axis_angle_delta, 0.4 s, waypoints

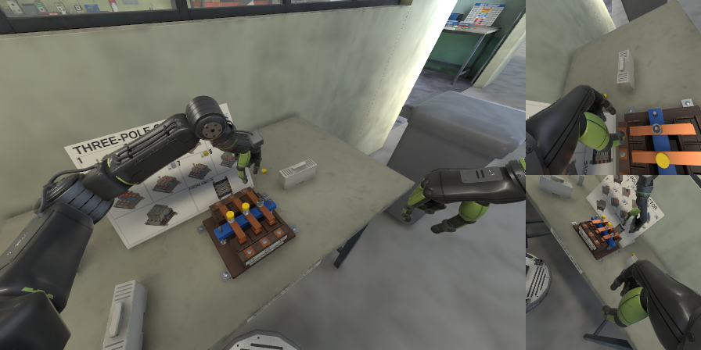R 336 -277 212, 0 0 -100, 43 90 0, 18, tips 15 24 124, 15 70 125, 6 44 74, -10 40 66, -21 39 60. L 501 80 148, -13 -3 -99, -88 46 10, 20, tips 15 -23 124, 15 -72 125, 6 -44 74, -10 -40 66, -21 -39 59. Base. Camera 104 6 535, 72 7 -70, 9 -100 0

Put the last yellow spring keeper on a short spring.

right position: 0.0 0.0 0.0; gripper: 1.8; thumb: 0.0 0.0 0.0; index: 0.0 -0.1 0.0; middle: 0.0 0.0 0.0; ring: 0.0 0.0 0.0; little: 0.0 0.0 0.0
left position: 14.9 -2.0 -7.0; rotation: 0.16 -0.34 0.92 18.8; gripper: 1.9; thumb: 0.0 0.0 0.0; index: 0.0 0.1 0.0; middle: 0.0 0.0 -0.1; ring: 0.0 0.0 0.0; little: 0.0 0.0 0.0
base: 0.0 0.0 0.0
